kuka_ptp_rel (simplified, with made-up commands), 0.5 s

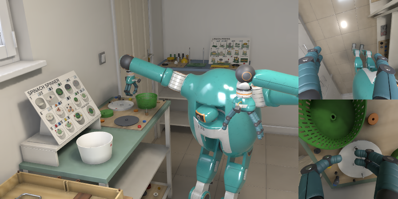R joints 129 92 95 84 67 74 29, -81 -710 91, -1 0 -100, 100 7 -1, 27, tips 0 -23 129, 12 21 131, -12 21 131. L joints 109 87 -57 117 -64 105 -28, 390 260 234, 0 0 -100, 0 -100 0, 126, tips 0 75 145, 12 -74 147, -12 -74 147. Torso joints 433. Base. Camera 1492 643 775, -75 -57 -33, -59 80 -5

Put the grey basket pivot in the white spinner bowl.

R: PTP_REL {A1 -0.07, A2 18.52, A3 1.14, A4 -17.74, A5 -2.40, A6 -1.13, A7 -0.32}
R: GRIP(26.8)
L: PTP_REL {A1 -0.02, A2 -0.02, A3 -0.01, A4 -0.05, A5 -0.03, A6 0.00, A7 -0.05}
